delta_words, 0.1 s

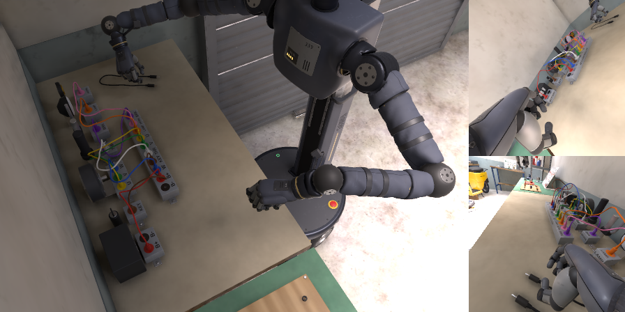R -360 1165 1184, 44 90 1, 3 0 -100, 11, tips 18 29 106, 17 65 108, 7 43 74, -10 40 66, -22 39 60. L 73 1023 547, -30 95 -10, 94 28 -18, 12, tips 18 -28 107, 17 -65 108, 6 -44 75, -10 -40 66, -21 -39 59. Base. Camera 1214, 0 82 57, 100 0 0

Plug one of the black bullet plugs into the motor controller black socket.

R right 2 down 3 tipaway 0 close 1t500500500i500500500m500500500r500500500l500500500 L right 0 tipaway 0 close 1t500500500i500500500m500500500r500500500l500500500 B500500500
